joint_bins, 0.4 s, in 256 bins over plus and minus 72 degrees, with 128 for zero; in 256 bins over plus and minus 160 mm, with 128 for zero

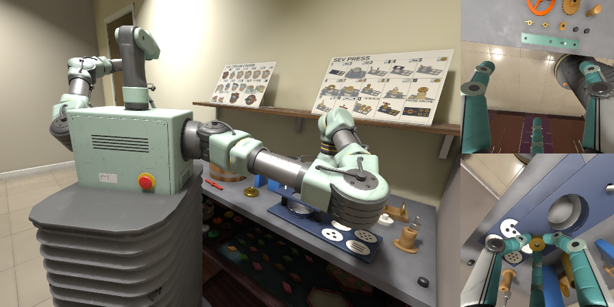R joints 102 129 -79 126 -140 143 141, 99 -560 898, 0 0 -100, 94 -34 0, 22, tips 0 -20 147, 16 10 147, -16 9 147. L joints 128 32 -116 62 -105 127 -109, 559 291 1095, 0 0 -100, 0 -100 0, 142, tips 0 82 147, 71 -41 147, -71 -41 147. Torso joints 247. Base. Camera -539 -323 1213, 95 10 -28, 11 -99 4

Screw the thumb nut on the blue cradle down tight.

125 128 130 128 132 125 132 14 128 124 129 133 130 130 123 131 130 129 128 128 127 128 129 127 255 128 128 128 128 128 128 128 128 128 126 128 128 128
